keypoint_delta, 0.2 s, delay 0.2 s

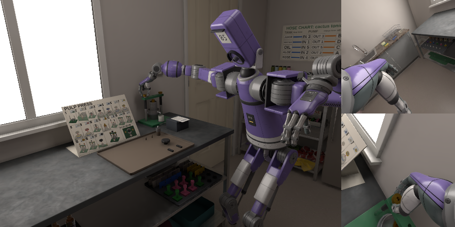R -201 385 1764, 1 100 0, -95 1 31, 23, tips 16 27 124, 24 66 125, 6 66 124, -10 40 63. L 370 289 686, 0 100 0, 84 0 55, 96, tips 15 12 123, 21 -106 124, 4 -106 125, -13 -107 122. Base. Camera 611, -1 29 96, 100 3 0

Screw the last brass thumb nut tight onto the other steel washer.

R500499502467500485528499511t500515496i499493499m500494498r500501496 L500500500 B500500500
